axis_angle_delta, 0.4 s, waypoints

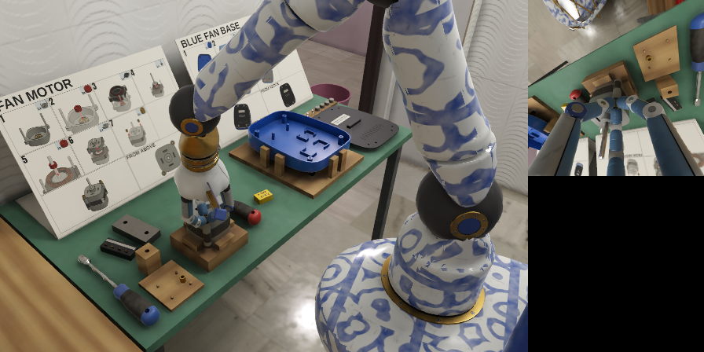R 462 39 120, 12 -20 -97, 94 34 5, 5, tips 0 -10 146, 9 4 146, -9 6 147. Base. Camera 81 585 682, 35 -73 -58, -90 -44 1

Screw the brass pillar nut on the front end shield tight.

position: -0.1 -0.1 0.0; rotation: 0.12 -0.19 -0.97 53.5; gripper: 0.0; thumb: 0.0 1.0 -0.6; index: -1.4 -0.7 -0.8; middle: 1.3 -0.9 -0.9
